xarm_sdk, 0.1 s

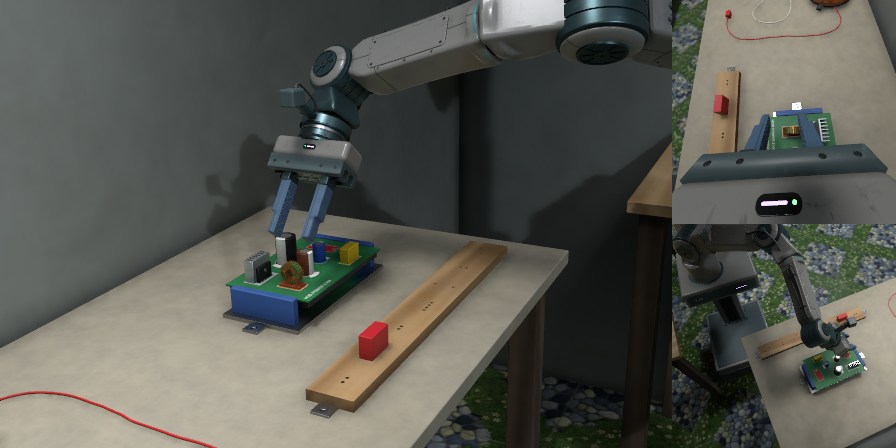R 623 446 123, -5 64 -76, 100 8 0, 39. Camera -1 1240 490, 54 -77 -34, -83 -56 -4
arm.set_servo_cartesian([622.7, 446.1, 123.3, 179.8, -40.3, 94.6])
arm.set_gripper_position(303)

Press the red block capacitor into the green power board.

arm.set_servo_cartesian([590.8, 458.0, 143.2, 180.1, -40.6, 94.4])
